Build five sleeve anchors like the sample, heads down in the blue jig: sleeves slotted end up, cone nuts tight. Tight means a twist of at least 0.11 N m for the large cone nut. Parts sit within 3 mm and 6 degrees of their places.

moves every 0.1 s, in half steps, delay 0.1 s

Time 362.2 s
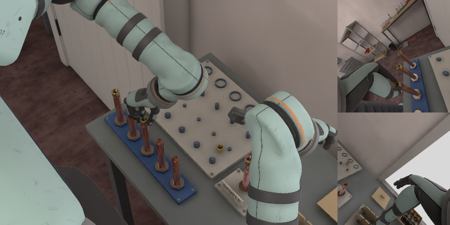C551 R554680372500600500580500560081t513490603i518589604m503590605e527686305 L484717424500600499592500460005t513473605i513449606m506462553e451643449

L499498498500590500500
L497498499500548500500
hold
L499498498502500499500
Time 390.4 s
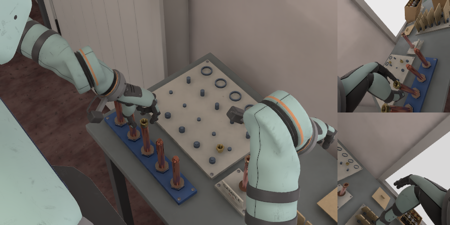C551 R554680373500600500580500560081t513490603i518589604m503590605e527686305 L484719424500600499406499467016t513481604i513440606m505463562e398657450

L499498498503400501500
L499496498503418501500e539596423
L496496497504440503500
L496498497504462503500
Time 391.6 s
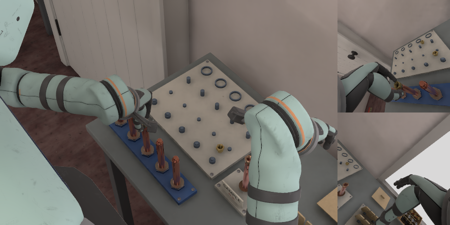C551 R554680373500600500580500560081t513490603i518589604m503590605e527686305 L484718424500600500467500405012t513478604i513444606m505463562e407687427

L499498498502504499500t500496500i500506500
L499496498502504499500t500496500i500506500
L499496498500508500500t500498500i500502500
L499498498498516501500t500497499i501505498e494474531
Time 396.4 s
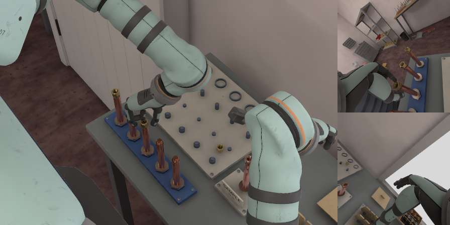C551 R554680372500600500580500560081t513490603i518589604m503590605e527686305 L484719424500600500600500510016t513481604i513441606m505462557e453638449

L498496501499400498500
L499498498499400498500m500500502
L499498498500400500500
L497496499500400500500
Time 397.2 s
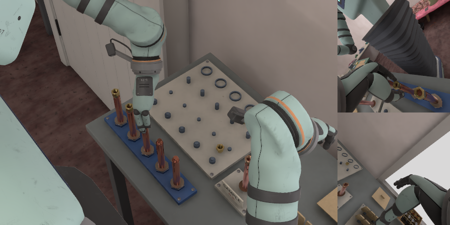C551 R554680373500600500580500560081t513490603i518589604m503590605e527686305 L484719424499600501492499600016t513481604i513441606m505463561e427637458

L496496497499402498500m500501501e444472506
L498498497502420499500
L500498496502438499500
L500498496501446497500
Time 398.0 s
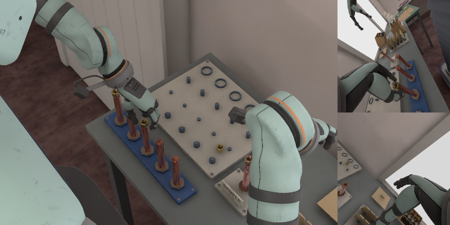C551 R554680373500600500580500560081t513490603i518589604m503590605e527686305 L484719423499600499407499536016t513481604i513441606m505464562e409634459

L498496501503410498500
L503496501503400498500
L503496501502396499500
L502498499502396499500
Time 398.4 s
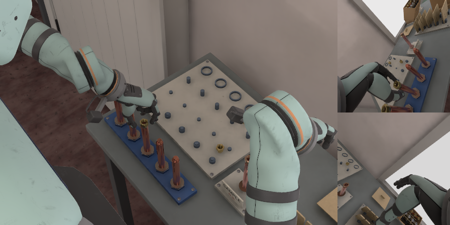C551 R554680373500600500580500560081t513490603i518589604m503590605e527686305 L484719424499600499405499469016t513481604i513441606m505464562e399653452

L501498497504396500500
L498496497503406501500
L498496497503428501500
L498498497503450501500e528562439
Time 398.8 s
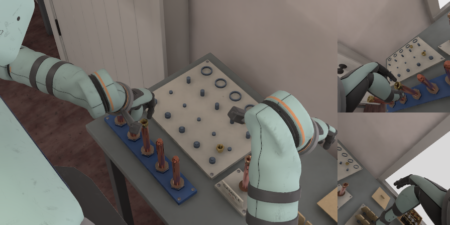C551 R554680373500600500580500560081t513490603i518589604m503590605e527686305 L484718424501600499450499413016t513481604i513441606m505464562e404676439

L498500497501470502500
L498500497501486502500
hold
L499498498503498501500
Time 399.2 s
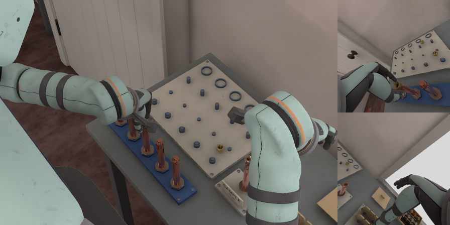C551 R554680373500600500580500560081t513490603i518589604m503590605e527686305 L484719424500600500468500405016t513481604i513441606m505464562e407685429

hold
hold
L501496497500502500500t500495500i500507500
L501496497500504500500
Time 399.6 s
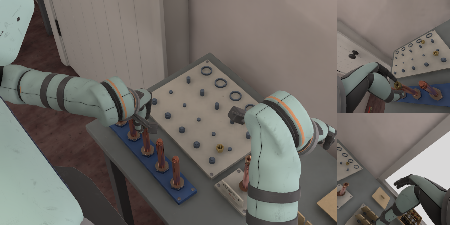C551 R554680373500600500580500560081t513490603i518589604m503590605e527686305 L484719424500600500469501405016t513480604i513441606m505464562e408686429

L499496498500504500500t500495500i500507499
L499498498500504500500t500496500i501508499
Lt500496500
L499496498500504500500t499500500i500501500
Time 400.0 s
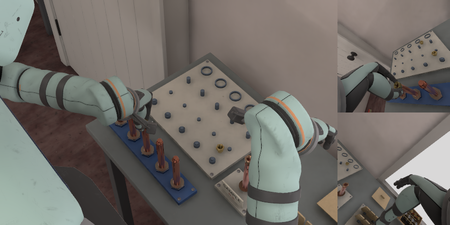C551 R554680373500600500580500560081t513490603i518589604m503590605e527686305 L484719424500600501466500406007t513476605i513449606m505464562e408685430

L499496498500508500500t500494498i500504498m500500499
L499498498500516500500t501489496i501509496m500500497
L499498498500532500500t501486495i502513495e489454545
L499496498500544500500t501488496m500500497
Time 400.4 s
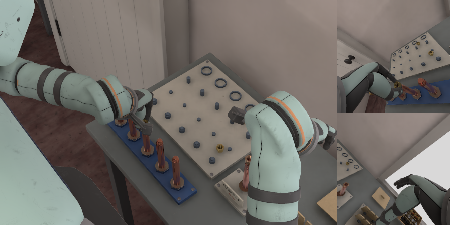C551 R554680373500600500580500560081t513490603i518589604m503590605e527686305 L484719424500600501457500410005t513474604i513449605m506464561e407683433

L497496499498544501500m500500497
L497496499498540501500
L499496498500534500500m500500497
L499496498500530500500t499488497
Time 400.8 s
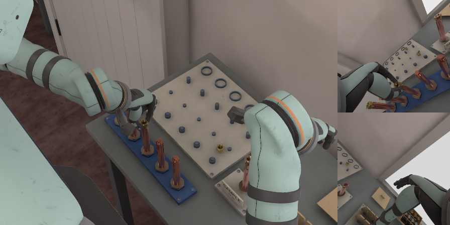C551 R554680373500600500580500560081t513490603i518589604m503590605e527686305 L484719424499600501431500428005t514474604i513449605m506464558e403671443

L499496498499518498500e495474519
L499496498499506498500m500500498
hold
hold
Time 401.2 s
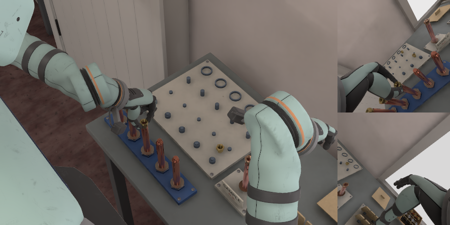C551 R554680373500600500580500560081t513490603i518589604m503590605e527686305 L484719424500600500423500436005t514474604i513449605m506463555e402666446

Li502513496m500499498
hold
L501496497
hold
L500496496
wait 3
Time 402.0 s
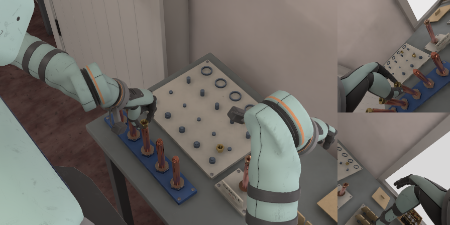C551 R554680373500600500580500560081t513490603i518589604m503590605e527686305 L484719424500600500423500436005t514474604i513449605m506462553e402666446

L499496498500502500500t499481492i504520491
L499496498500504500500t500474488i505527486
L499496498500512500500t500473488
L499496498500518500500i506528485
L501496497500522500500t500473488
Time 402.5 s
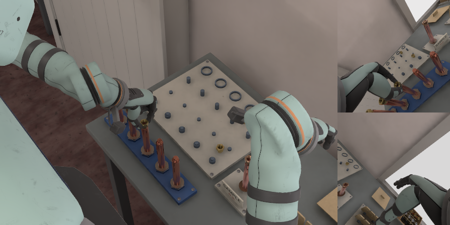C551 R554680373500600500580500560081t513490603i518589604m503590605e527686305 L484719424500600500421500439004t514473604i513450605m506462553e401665447

L499496498500526500500
L499496498500526500500
L499496498500526500500
L500496496500526500500
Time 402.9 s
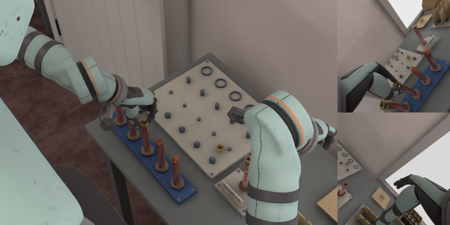C551 R554680373500600500580500560081t513490603i518589604m503590605e527686305 L484719424500600500411500454004t514473604i513450605m506462553e400660449

L500496496500524500500
L499496498500522500500
L499496498500520500500
L499496498500516500500
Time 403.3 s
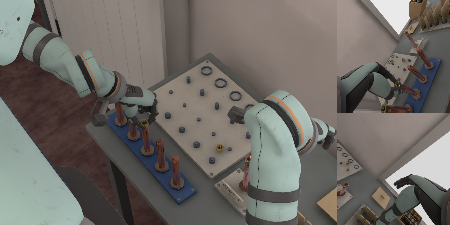C551 R554680373500600500580500560081t513490603i518589604m503590605e527686305 L485719424500600500404500471004t514473604i513450605m506462553e399655451

L499496498500514500500
L498496497500512500500
L498496497500508500500
L501496497500506500500
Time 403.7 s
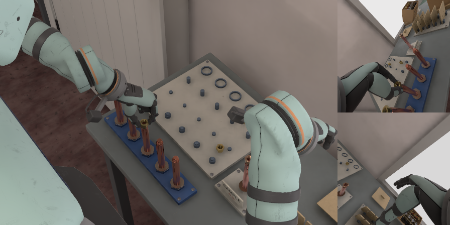C551 R554680373500600500580500560081t513490603i518589604m503590605e527686305 L484719424500600500402500482004t515473604i513450605m506462553e399652453

hold
L498496497500504500500
hold
hold
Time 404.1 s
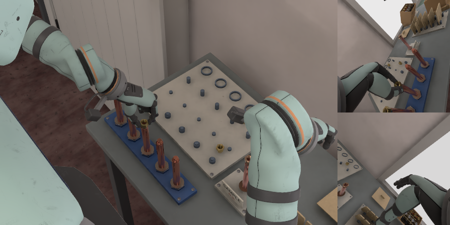C551 R554680373500600500580500560081t513490603i518589604m503590605e527686305 L484719424500600500401500485004t516473604i513450605m506462553e399651453

L501496497500504500500
L501496497500506500500t497473487
hold
hold
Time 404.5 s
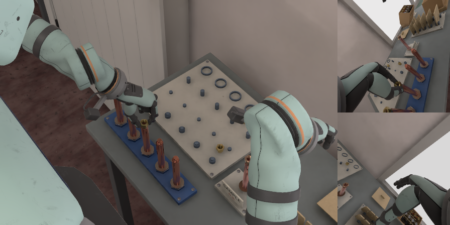C551 R554680373500600500580500560081t513490603i518589604m503590605e527686305 L484719424500600500401500487004t516473604i513450605m506462553e399651453

L498496497500504500500
L498496497500506500500
hold
hold
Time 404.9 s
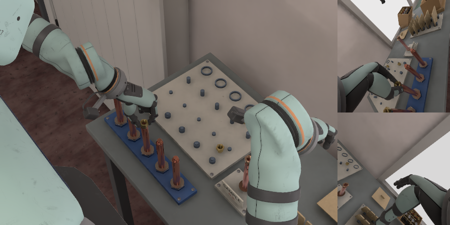C551 R554680373500600500580500560081t513490603i518589604m503590605e527686305 L484719424500600500401500489004t516473604i513450605m506462553e399650453

L501496497500504500500t496473488i506529485
L501496497500506500500
hold
hold
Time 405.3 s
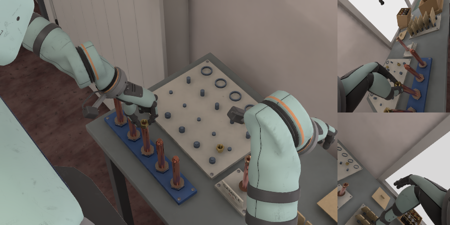C551 R554680373500600500580500560081t513490603i518589604m503590605e527686305 L485719424500600500400500492004t516473604i513450605m506462553e399650454

L498496497501504502500
L498496497501506502500t495473487i506529484
L498496497500504500500
hold
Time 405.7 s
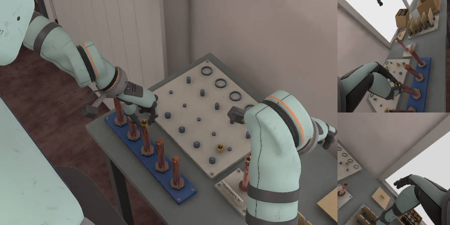C551 R554680373500600500580500560081t513490603i518589604m503590605e527686305 L484719424500600500400500494004t516473604i513450605m506462553e399649454

hold
L499496498500504500500
L499496498500506500500
hold
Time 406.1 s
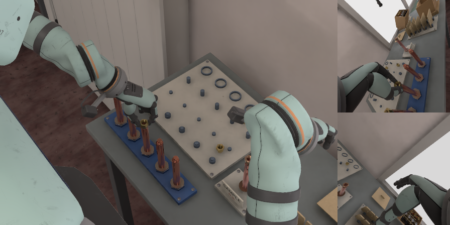C551 R554680373500600500580500560081t513490603i518589604m503590605e527686305 L484719424500600500400500495004t515473604i513450605m506462553e399649454

hold
L500496496500500500500t498480492i504523489
L500496496500496500500t498493498i502508498
L500496496500494500500t500501500i500499500
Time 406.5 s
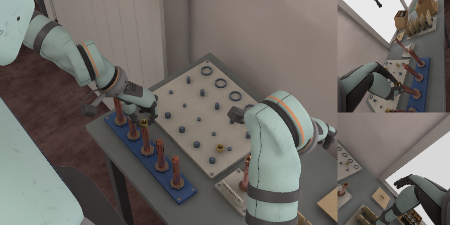C551 R554680373500600500580500560081t513490603i518589604m503590605e527686305 L484719424500600500400500495005t515473604i513449605m506462553e399649454

L498496497500494500500i499499500
L499496498500492500500t499501500i499498500
L501494497500492500500t500502500i500498500
L501490497t499505500i500495500m500500501
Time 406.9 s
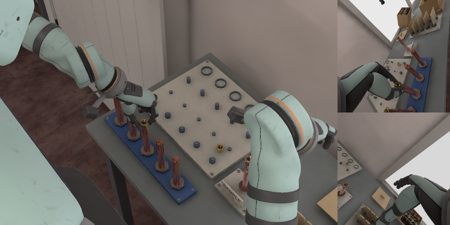C551 R554680373500600500580500560081t513490603i518589604m503590605e527686305 L484718424500600500401500489008t515475604i513447606m506462553e399650453

L499486498t498507500i500493499m500501504
L499486498t498505500i500495500
L499488498i500497500m500500505
Lm500500505
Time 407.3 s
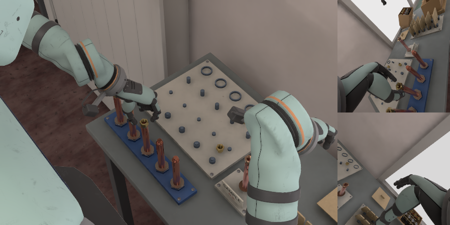C551 R554680373500600500580500560081t513490603i518589604m503590605e527686305 L484716424500600500401500489016t514481605i513441605m506463556e399649454

Lt499500500m499500505
L500496496
hold
Lm500500501
